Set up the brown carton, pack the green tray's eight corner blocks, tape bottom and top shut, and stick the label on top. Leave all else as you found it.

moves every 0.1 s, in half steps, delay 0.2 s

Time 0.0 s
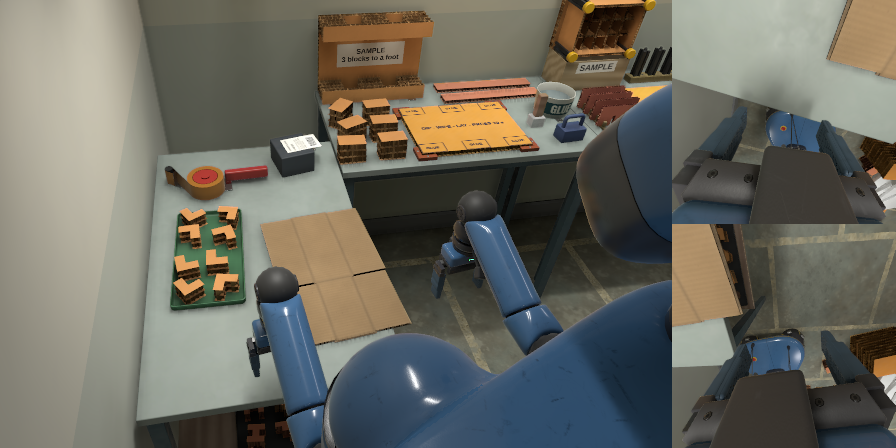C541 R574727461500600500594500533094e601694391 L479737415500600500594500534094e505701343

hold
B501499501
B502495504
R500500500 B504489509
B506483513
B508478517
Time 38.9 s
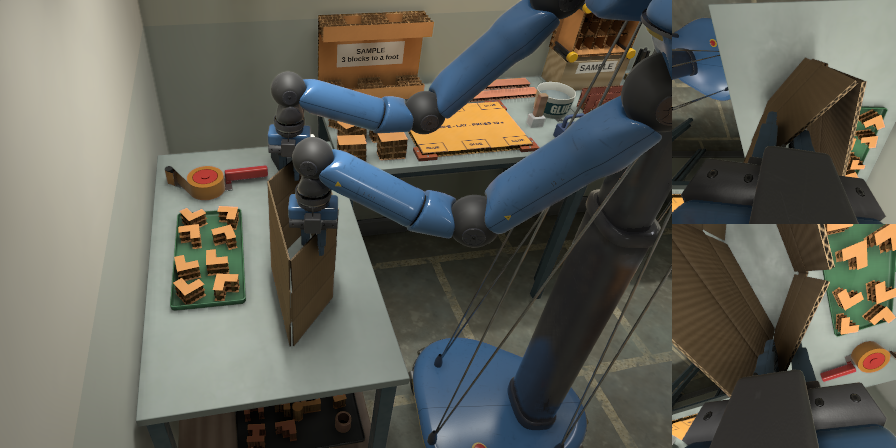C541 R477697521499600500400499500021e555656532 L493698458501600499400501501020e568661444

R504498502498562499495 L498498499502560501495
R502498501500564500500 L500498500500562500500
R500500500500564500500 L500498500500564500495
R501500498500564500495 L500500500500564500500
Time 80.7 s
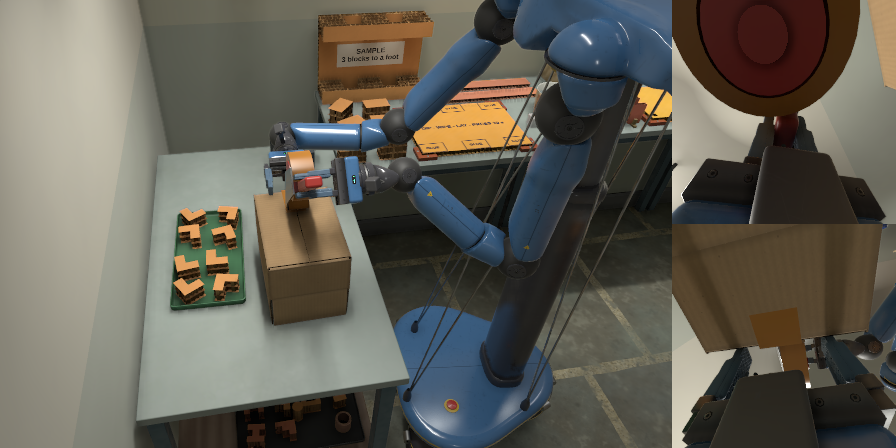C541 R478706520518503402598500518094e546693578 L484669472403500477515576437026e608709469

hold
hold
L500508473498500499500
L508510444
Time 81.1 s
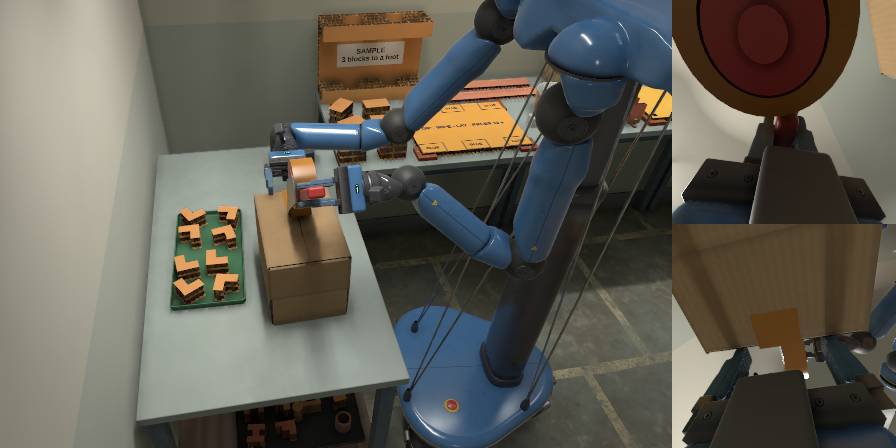C541 R478706520518503402598500518094e546693578 L484669468403500477514576437026e609709469

L510510434498500499500
L508510433498498499500
L508510433498498499500
L508510433500498500500
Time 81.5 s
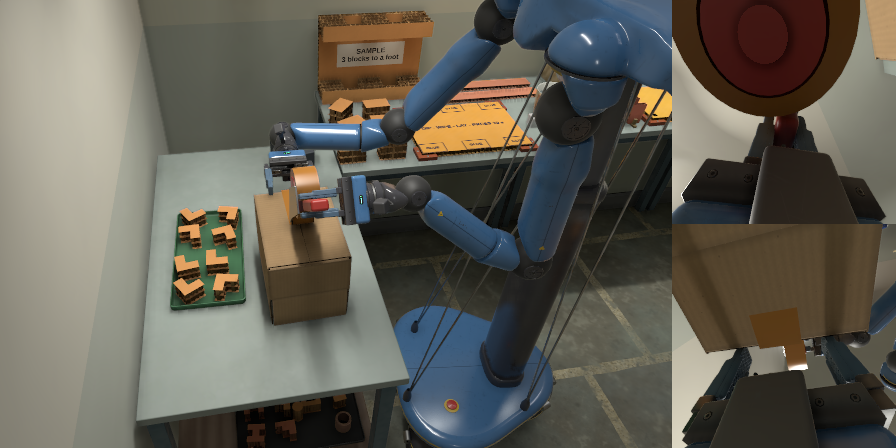C541 R478706520518503402598500518094e546693578 L487670457402500478514578439026e614709470

L508510433
L508510433498500499500
L510510434501500498500
L510510434
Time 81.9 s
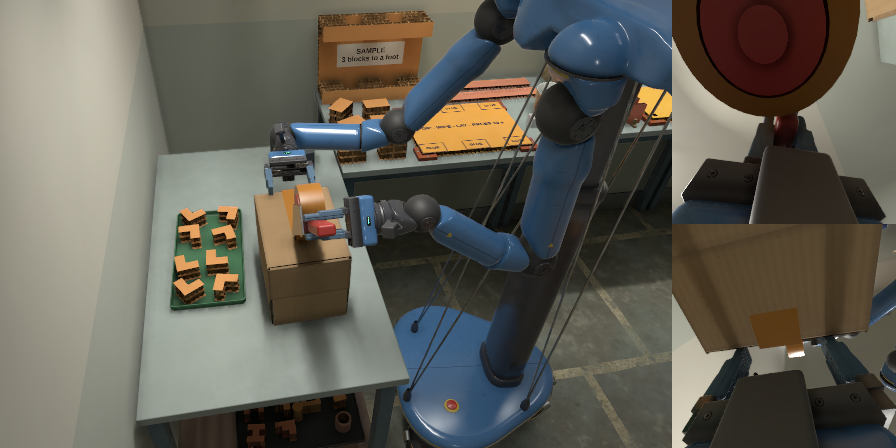C541 R478706520518503402598500518094e546693578 L490671443403500477513580442026e616709473

L507508435500498500500
L506510438500498500500
L508508444500500500500
L507512450500500500500
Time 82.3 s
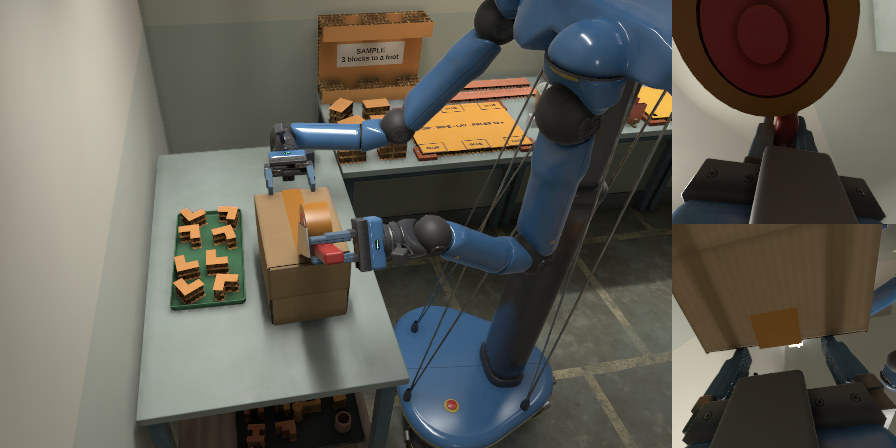C541 R478706520518503402598500518094e546693578 L494672428403500477513582445026e613709474

L501518465
L497528488504498500500
L493528510
L490522524
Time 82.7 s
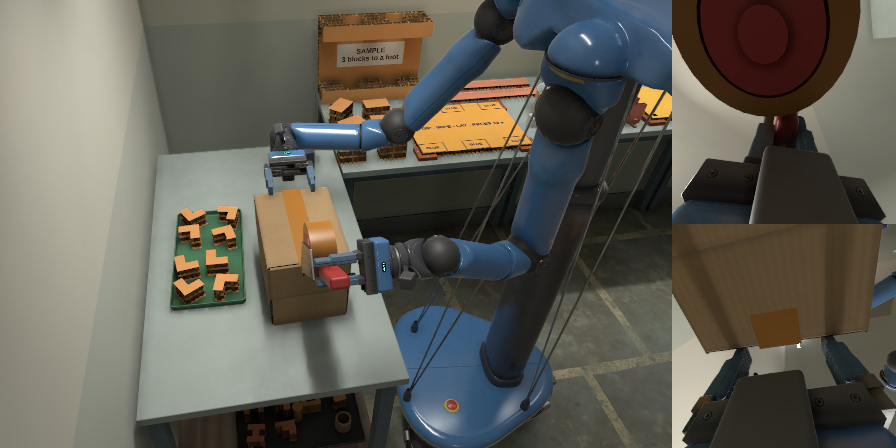C541 R478706520518503402598500518094e546693578 L496676419403500477513582445026e612709474

L490522520
L493526510504502502500
L495532506
L495530506506500501500
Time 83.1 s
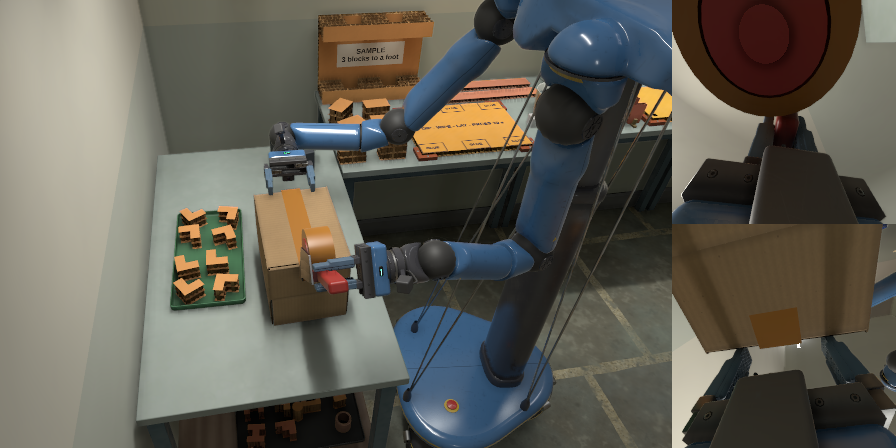C541 R478706520518503402598500518094e546693578 L495681422403500477514581443026e616709476

L492508516498500499500
L489488526488500497500
L489478532487500496500
L489476532484502497500
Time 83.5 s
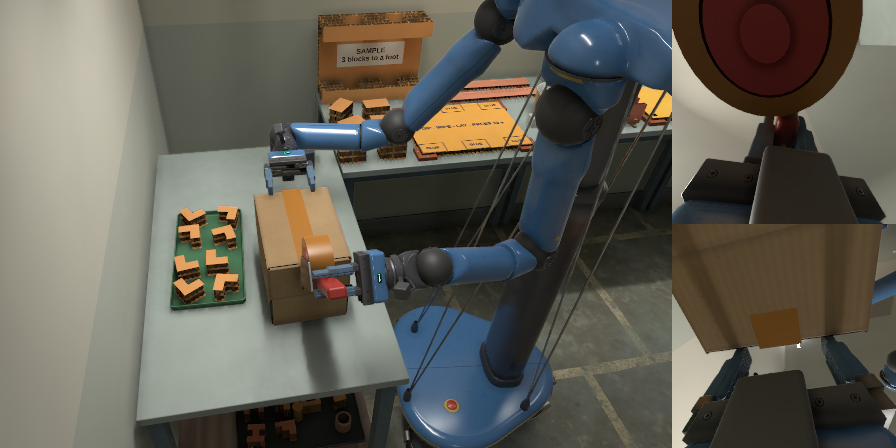C541 R478706520518503402598500518094e546693578 L495685425403500477514578439026e617709476

L487476531484502497500
L488476530484500497500
L489482528484500497500
L489486522484500497500
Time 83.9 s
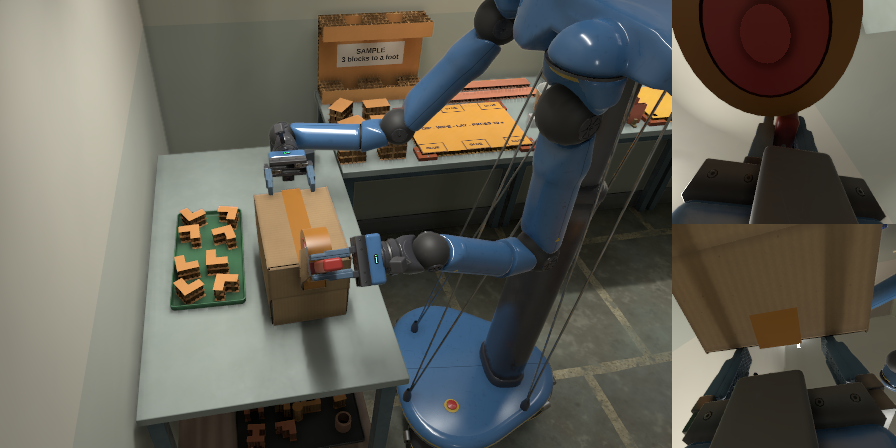C541 R478706520518503402598500518094e546693578 L493679431403500477517566427026e618709475

L495486502488500497500
L501480480
L504460460504500502500
L506438447512500503500
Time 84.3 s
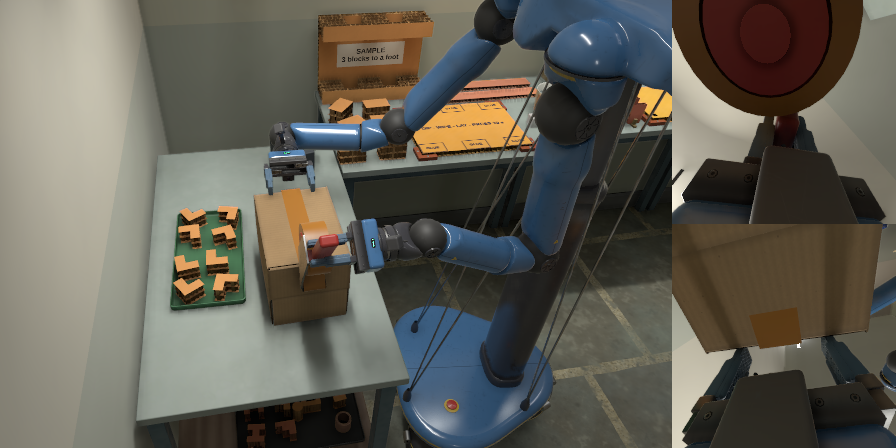C541 R478706520518503402598500518094e546693578 L492676434403500477519556420026e616709474

L508424448516500503500
L506424456514500503500
L500452473510498503500
hold
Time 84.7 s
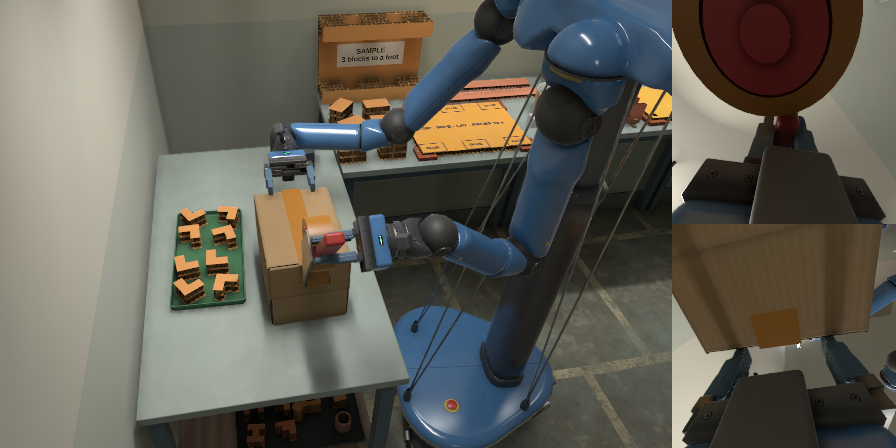C541 R478706520518503402598500518094e546693578 L495662423402500478517563424026e605709469

L496500500
hold
hold
hold
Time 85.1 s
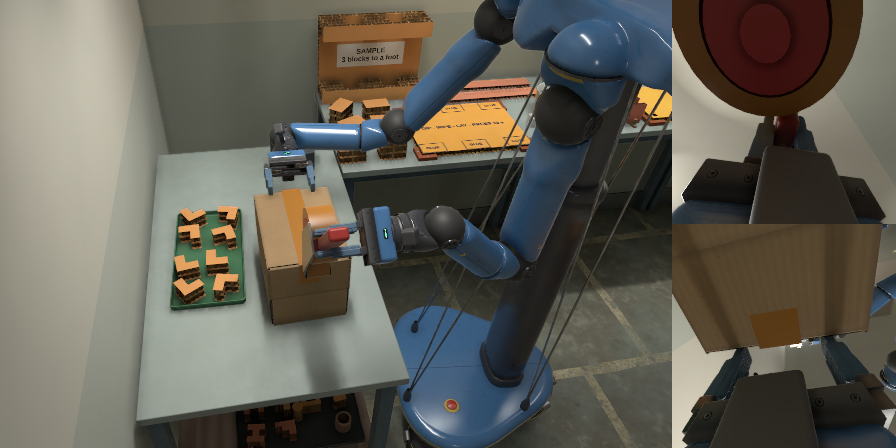C541 R477706520518503402598500518094e546693578 L495658421403500477517565426026e603709468

L492502498
L490504497
L490504497
hold
hold
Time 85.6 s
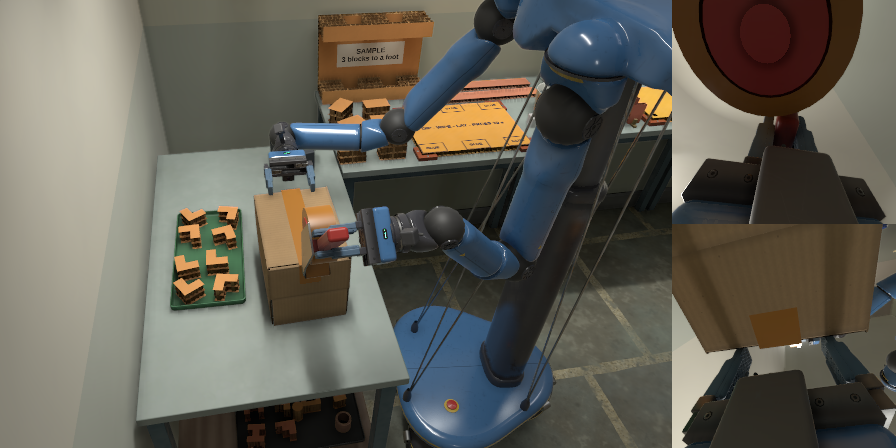C541 R477706520518503402598500518094e546693578 L495658421403500477518565426026e603709468

hold
R497492510509500504460 L485484504512490497500
R496466522508498511460 L474468507523480494500
R493462523506496523460 L471466515528476494500
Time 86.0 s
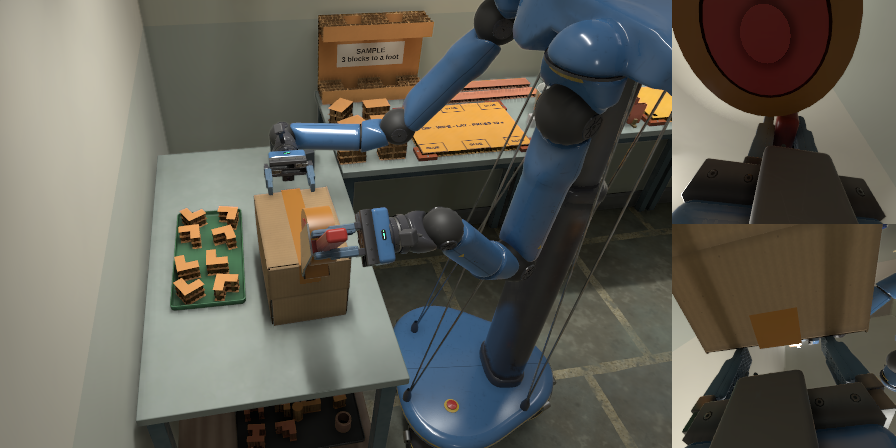C541 R478705521518505402598500518094e546694578 L494657421403502474521567428026e601709467

R499484520505492531500 L473476518529476494500
R503496517501492534500 L478498518529476494500
R504500515500492536500 L482520514529476494500
R502502514502492537460 L490538506528476494500
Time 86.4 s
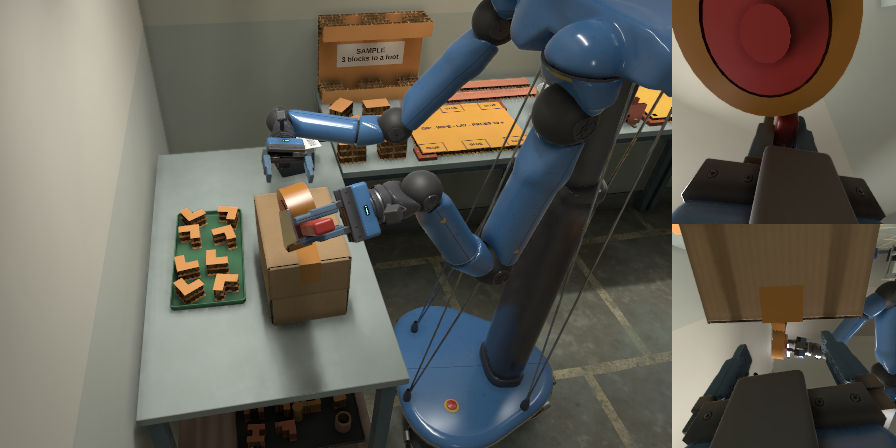C541 R477701525520512403595520522092e545693579 L487653424410514458536578449026e587707464

R499502515503492535460 L497550501528476494500
R500504513503492535460 L501556498529476494500
R501506512503494535460 L503556499529476494500
R502508510500492536460 L504556500528476494500
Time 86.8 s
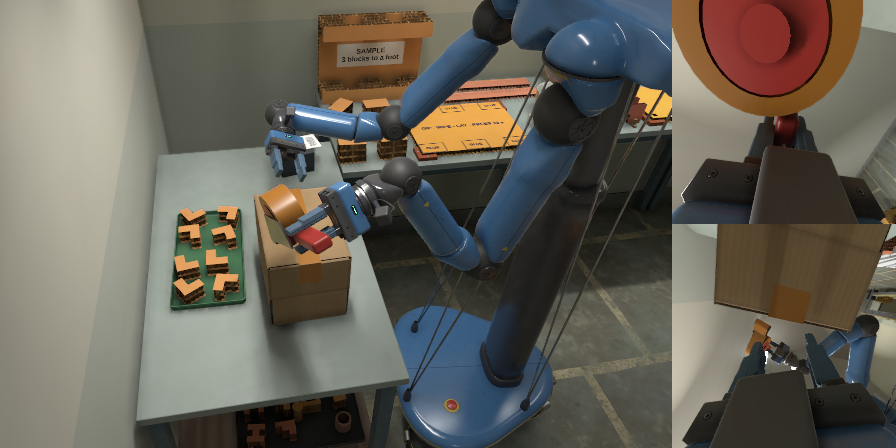C541 R476702529522520404585545529054e544692580 L485664425421528446548584473026e584707466

R502512510500492536460 L506556501528476494500
R501514507503492535470 L504556502529478494500
R500516504503492535500 L504556502529476494500
R499516502503494535500 L504556502529476494500
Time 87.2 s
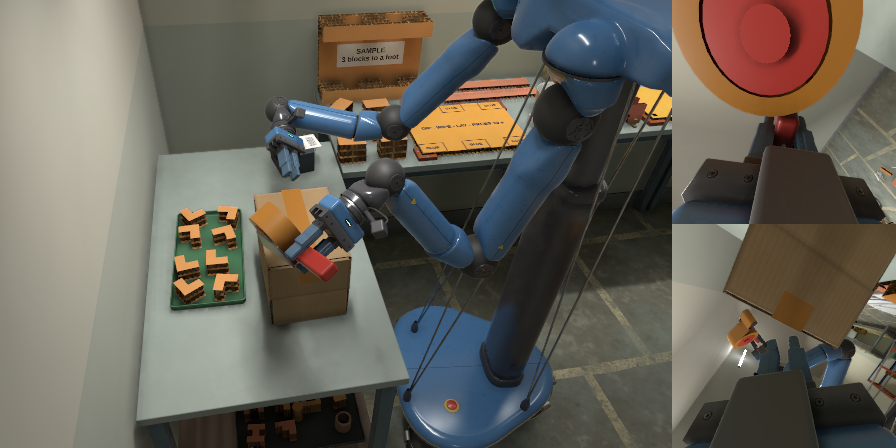C541 R477704531521527406567566534001e544692581 L486677425433544440555584500026e582706467

R501516503503494535500 L503556504529476494500
R501516503503492535500 L505556504528476494500
R500516504501492534500 L505554504528478494500
R500516504500492536500 L505554504529478494500
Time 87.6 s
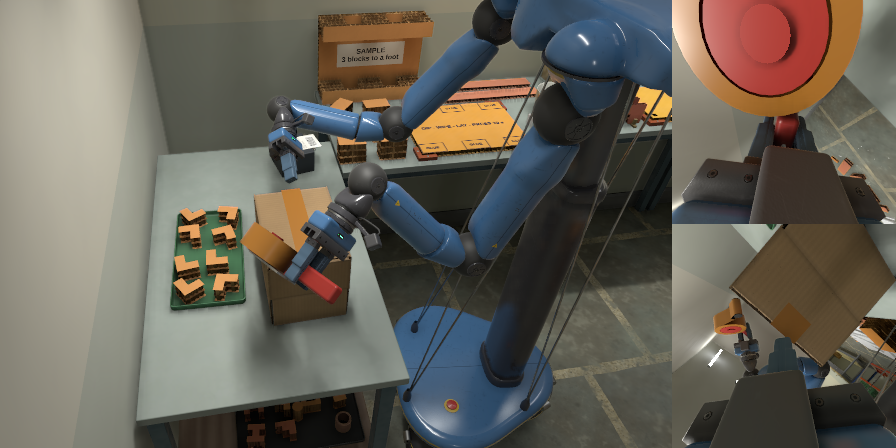C541 R476708531518534408545580538000e546693581 L486690425448560439557577528026e578705467

R500516504502492537500 L505554504529476496500
R498516504503494535500 L504554506527476495500
R499514502501494534500 L504554506527476495500
R499514502501492534500 L504554506527476495500
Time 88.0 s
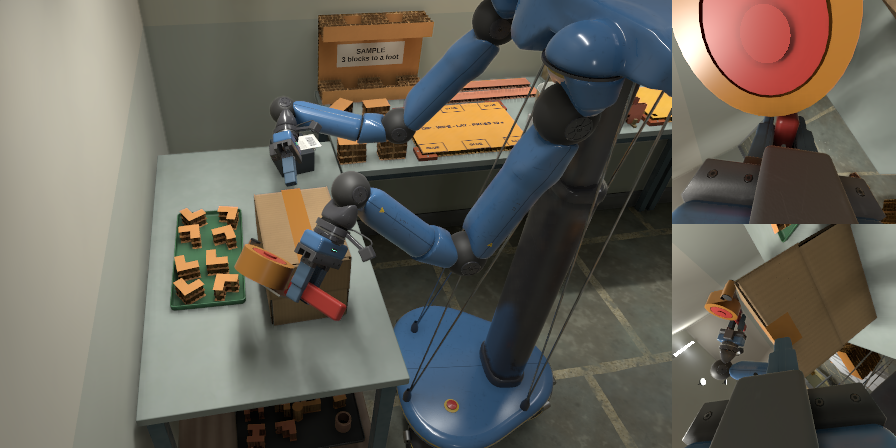C541 R476711532513539409520589541000e548695580 L487703426463575445553566553026e575704466

R498516504503492535500 L504552506528476494500
R500516504503492535500 L503552508529476494500
R500514504502492537500 L503552508529476496500
R498514504502494537500 L503550508526478497500
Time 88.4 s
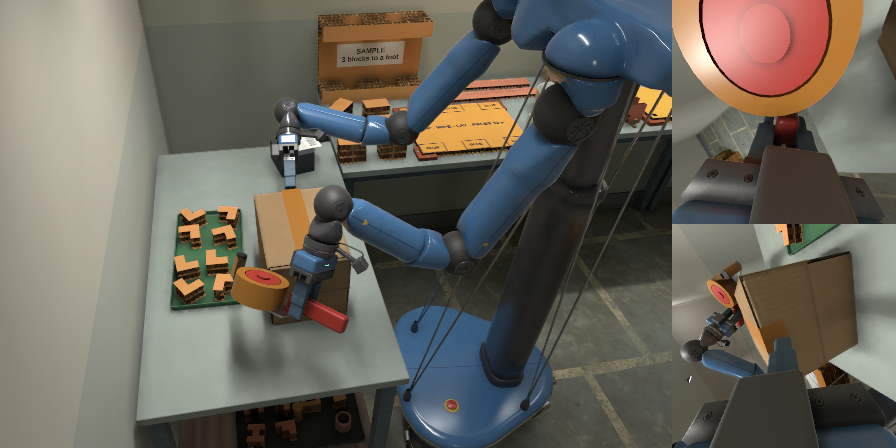C541 R475715532507543410493590543000e551697580 L488715427477587456544549575026e571702464

R498514504501494534500 L503550508527478495500
R499514502501492534500 L503552508527476495500
R499514502503492535500 L501550507527476495500
R498514504503494535500 L502550510527476495500
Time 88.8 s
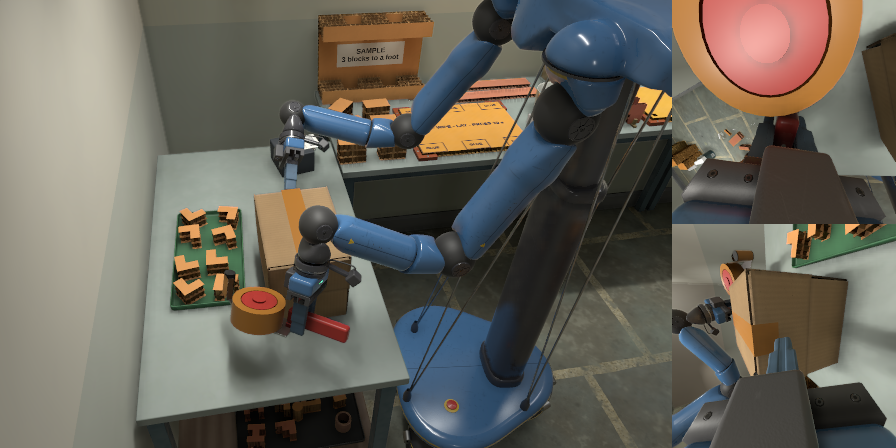C541 R475718533500546411466584543000e554699580 L488728429489595471531531590026e567701461

R498512504502494532500 L502550510526476497500
R501506503501496521500 L500548509526476497500
L501550507526476497500
L499558506519482498500
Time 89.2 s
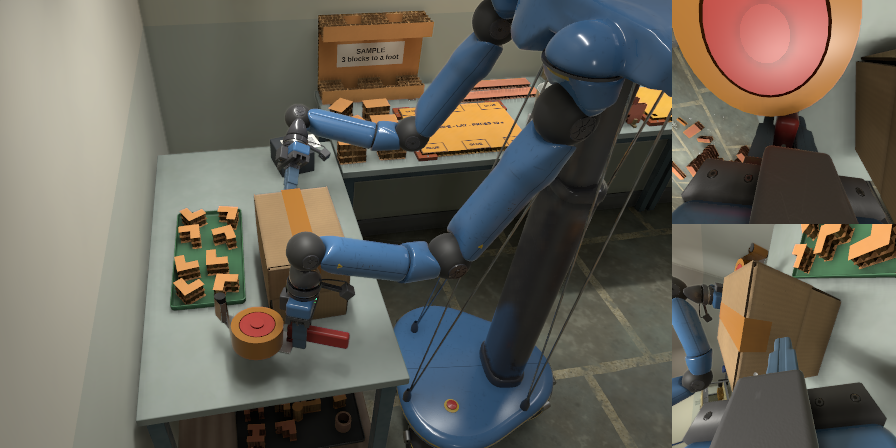C541 R474721534494546412447573542000e558700580 L488740430498600490514510599026e564699458

L500564504512490499500
L501556503505496503500
L500542500
L502522501
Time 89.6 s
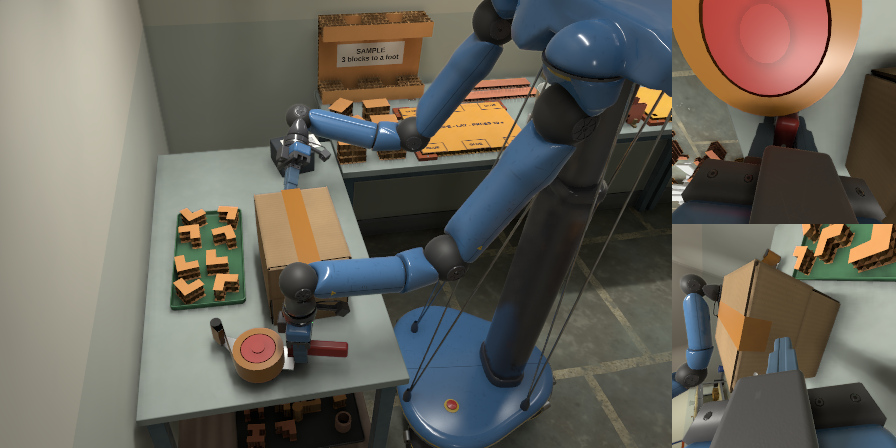C541 R474721534493547412446573542000e558700580 L488754431501600501504499600026e563698456

L502504501
R500500500
hold
L502504501500500500521
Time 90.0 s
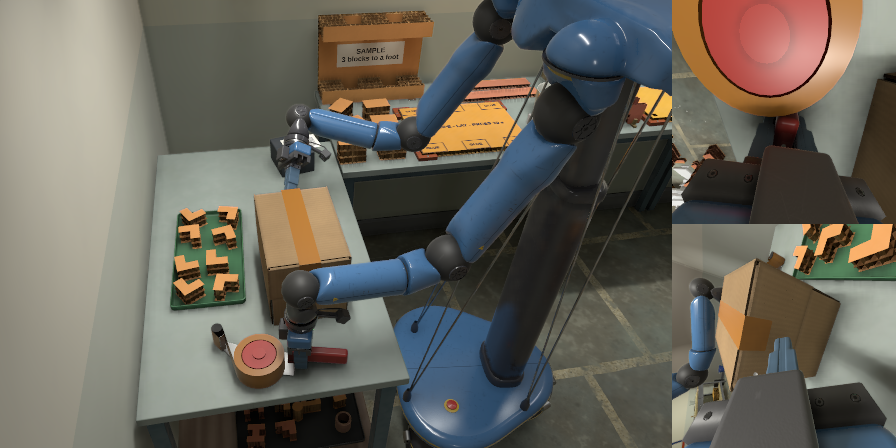C541 R475721534494546412447573542000e558700580 L488757431500600500504500600026e564698456

hold
hold
hold
hold
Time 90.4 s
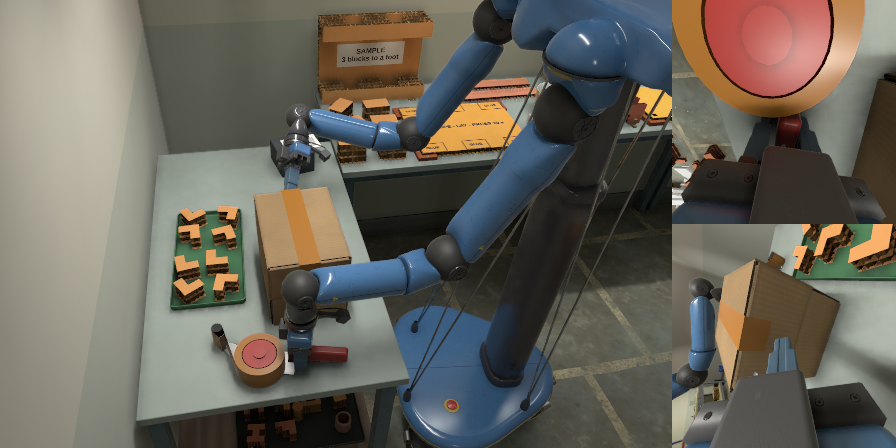C541 R475721534494546412446573542000e558700580 L488757431500600500504500600047e564698456

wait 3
L500458500
L501416503502500501460
L502418510511500505460
L506446519520500510460
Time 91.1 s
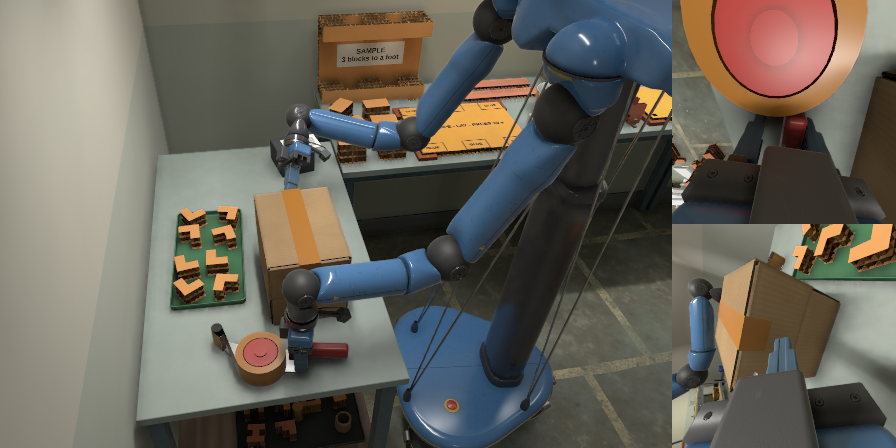C541 R474721534494546412447573542000e558700580 L488750431499600500504500600047e564698456

L506464521526500515500
L504474520529500519500
L506478521531502519464
L505476522533502519500
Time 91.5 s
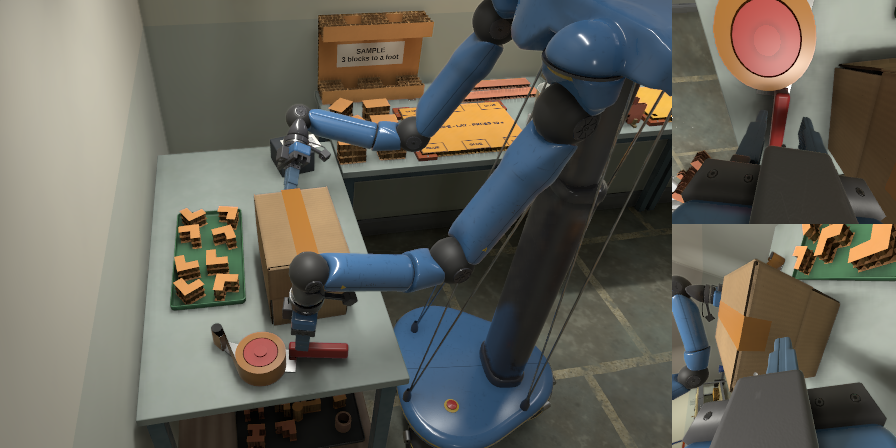C541 R474721534494546412447573542000e558700580 L489739435490598516505485599029e568700454

L506476525533500519500
L506478523531500519500
L506476523531500519500
L506474523531500518500
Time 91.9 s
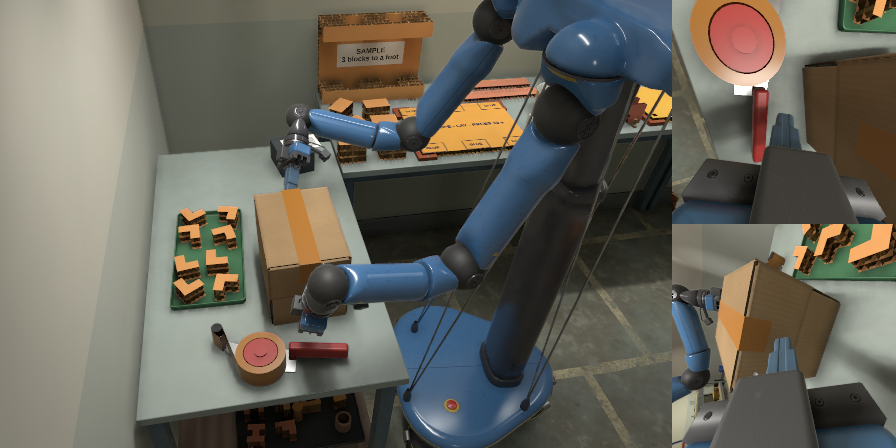C541 R474721534494546412447573542000e558700580 L490734440477589539509463592000e574702453

L506474523531500518500
L507476521532502520500
L507474521532502520500
L507474521531500519500
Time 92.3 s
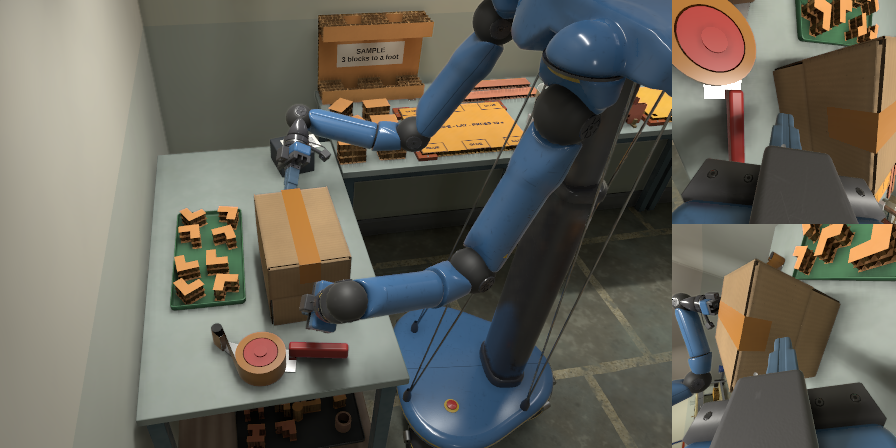C541 R474721534494546412447573542000e558700580 L492729446465573558516444581000e579704453

L507474521531500518500
L506474519530500517500
L505484512519500511500
hold
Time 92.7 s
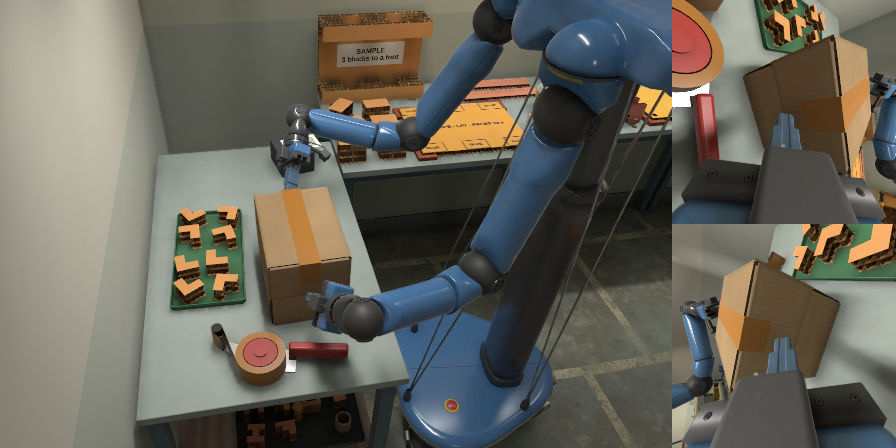C541 R474721534494546412447573542000e558700580 L493723450456552573526429566000e583705453

hold
hold
hold
L500498500
L504498502
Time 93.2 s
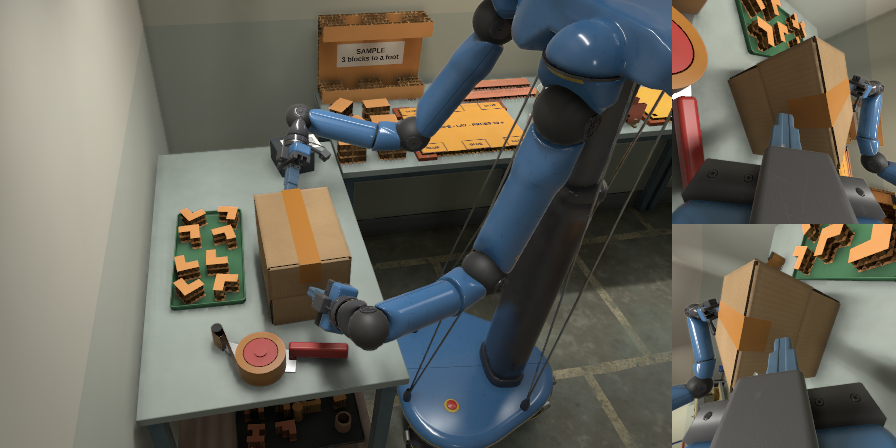C541 R474721534494546412447573542000e558700580 L493722451454546576529427562000e584705454

R501500498 L505498503
hold
hold
hold
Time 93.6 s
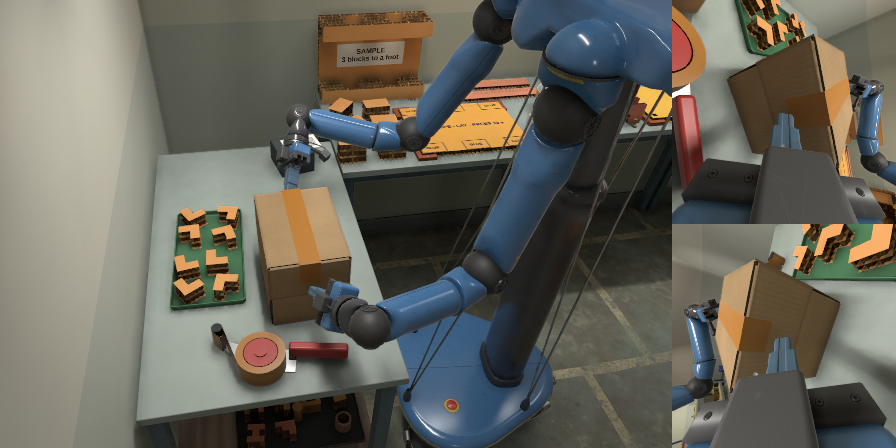C541 R474721533494546412447573542000e558700580 L494721451454546576529427562000e584705454

R504520482 L495518520
R506536465 L490534538
R506526465 L491526536
R505508476 L493508523
R505500485 L497500516
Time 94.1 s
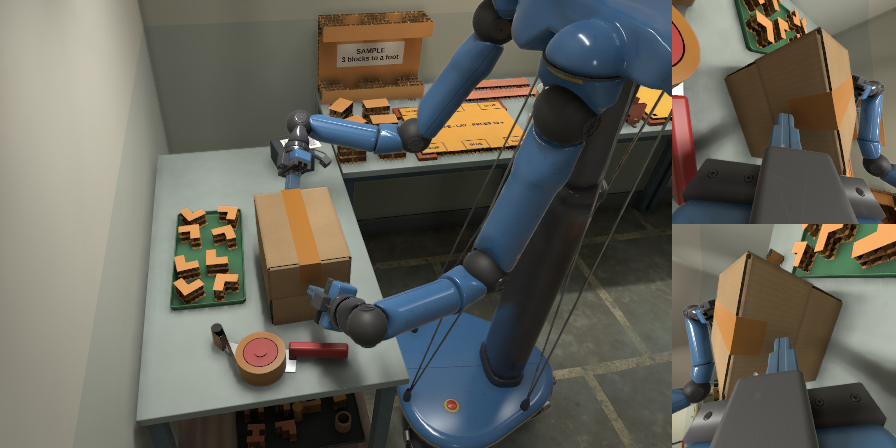C541 R475726528494546412447573542000e559701578 L493726457455546576528426561000e586706456

R503498488 L498498513
hold
R504496493498498499500 L499496506
R504486493 L499486506
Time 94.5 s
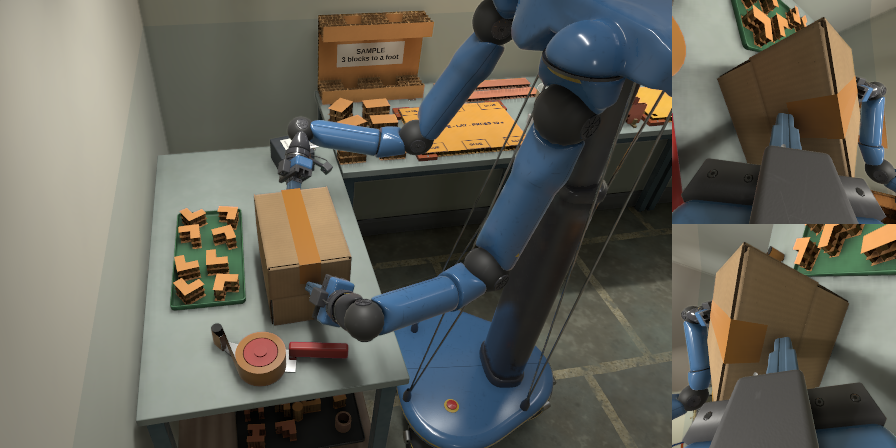C541 R476726526493547412447573543000e560701577 L492726459454546576528427562000e586706457

R503474495 L500474509
R505480503500502500500 L499480515500502500500
R511490510499502497500 L498490521503506499500
R508486506496498485500 L499486520510506489500
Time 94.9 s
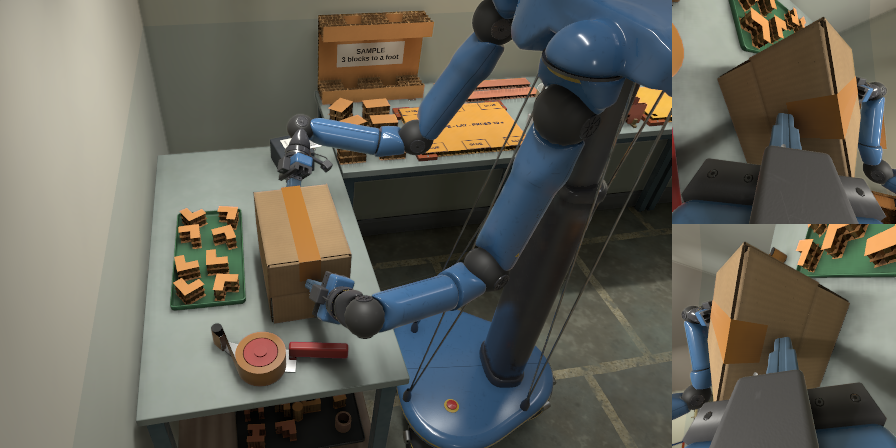C541 R476723526493546412447573542000e560702578 L492723459454547576528427562000e586706457

R504478497494496472500 L498478513516506477500
R501476494493494465500 L496476507520508472500
R502480492493492463500 L496478507523508471500
R502482492491494464500 L498482508523506471500
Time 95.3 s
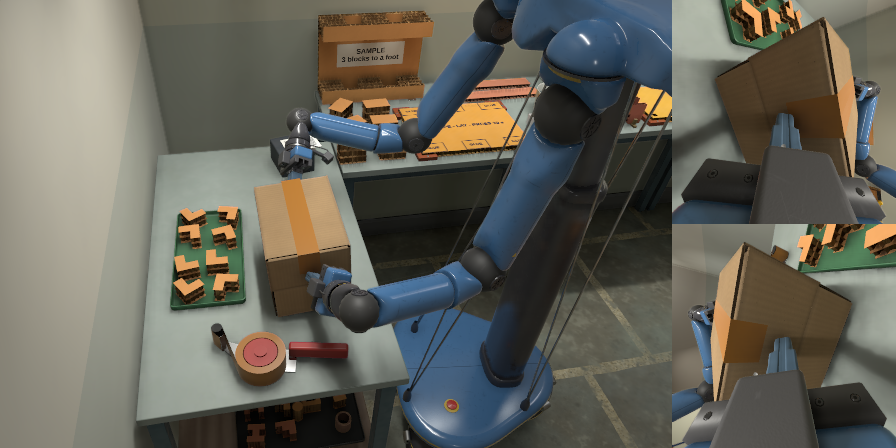C541 R477719528500545411457581540000e555699579 L492719461463545581521419555000e580704454

R502486492490496466500 L500486509525504472500
R504488493488496465500 L500488509527502473500
R504488491488498465500 L501490507527502473500
R504492491488498465500 L499492506525502472500
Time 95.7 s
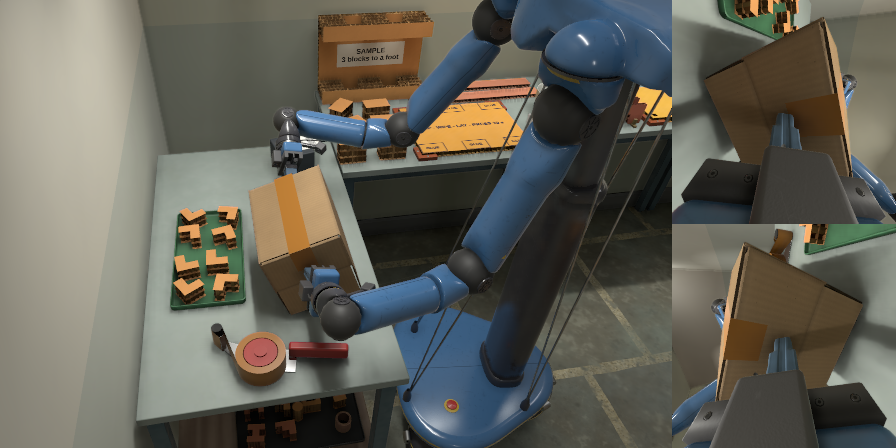C541 R477716528515537408479592534000e547695579 L491716462474537589504408539000e574701450

R502496492488500465500 L498496508526500475500
R502498492488502465500 L500498509526500475500
R504498493486502464500 L500498509526498475500
R504498493485502466500 L498498508526496475500
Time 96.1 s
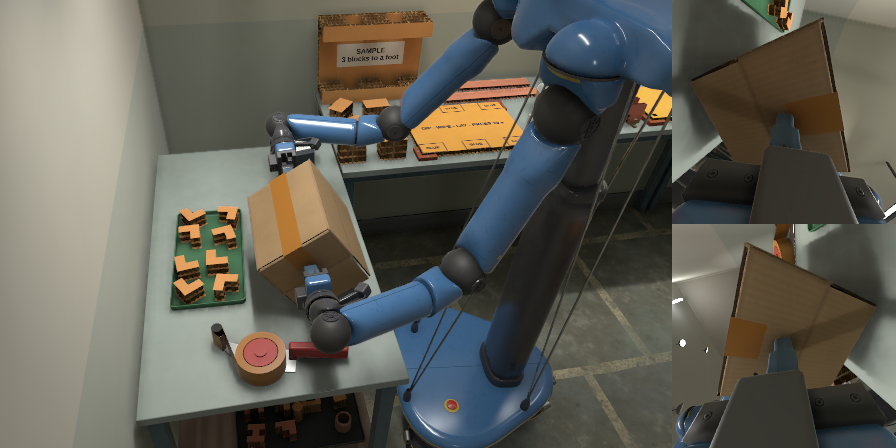C541 R477715528523524406504597525000e542691580 L491715462481523595486403521000e570699448

R504498491487504467500 L498500508526496475500
R504500491488506465500 L500500509526494475500
R503500490488506465500 L500500509526492475500
R502502492487508467500 L500502509526492475500
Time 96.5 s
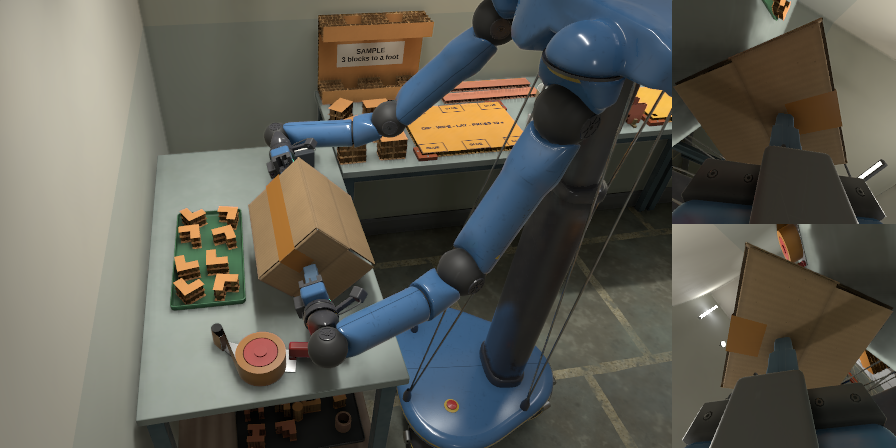C541 R477715527524508403530594515000e540689580 L491715462481508598467406501000e570699447

R504504493489510468500 L500504509526492475500
R504506493490510466500 L499506506524490474500
R504506493490510466500 L499508506522488473500
R503508495490512466500 L499508506522486473500
